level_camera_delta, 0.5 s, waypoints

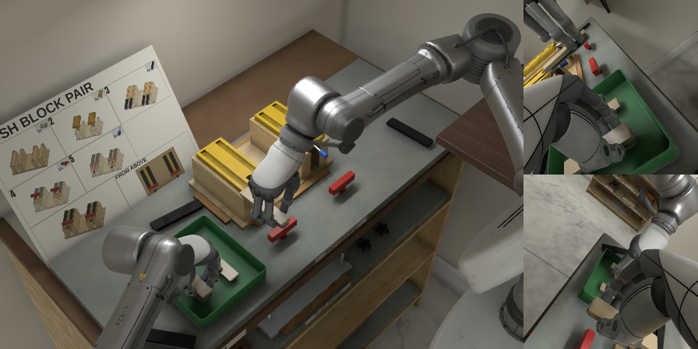R 17 982 791, 0 100 0, -72 0 -69, 19, tips 16 33 134, 25 67 135, 7 67 135, -11 47 60. L -129 1063 685, -1 100 2, -72 1 -69, 18, tips 16 -33 134, 25 -67 135, 7 -68 136, -11 -47 60. Base. Camera 1127, -1 74 67, 100 1 0

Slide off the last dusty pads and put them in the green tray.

R501500501500500500485t500522493i498490497m499490496r500500500 L500503501500500500485t500477492i498513496m499511495r500500500 B500500500
